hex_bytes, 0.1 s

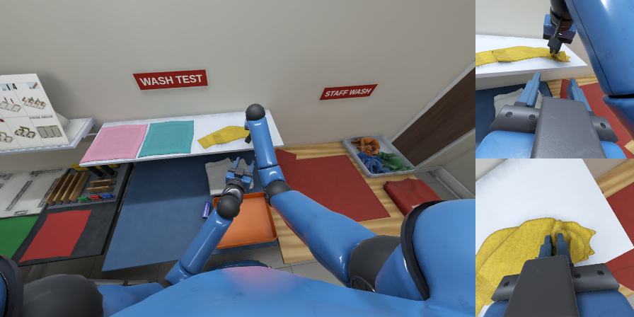R 93 573 631, 11 86 49, 97 0 -22, 12. L 32 545 404, 28 18 94, 96 0 -29, 56. Base. Head -6 52. Camera 1761, 0 79 62, 100 0 0

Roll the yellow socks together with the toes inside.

800800800800800800C8C800800800800800800673800800800800800
